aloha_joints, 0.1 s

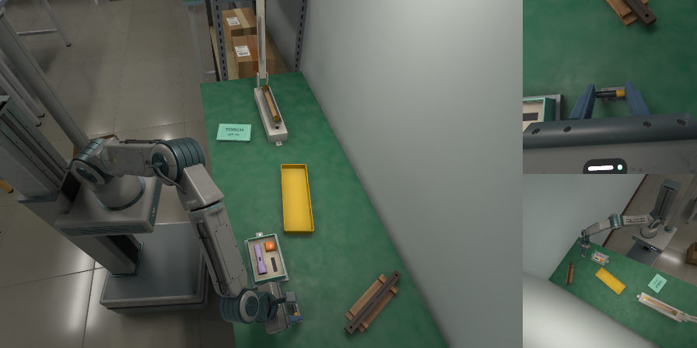R joints 25 58 -34 81 88 55 70, 625 -410 41, 65 10 -76, 15 -99 0, 43. Torso joints 495. Base. Camera 520 -583 888, 4 61 -79, 100 -6 0
[0.440, 1.009, -0.592, 1.420, 1.534, 0.963, 1.217, 0.39, 0.495, 0.000, 0.000, 0.000]

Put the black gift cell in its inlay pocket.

[0.381, 0.922, -0.622, 1.551, 1.547, 0.959, 1.177, 0.37, 0.495, 0.000, 0.000, 0.000]
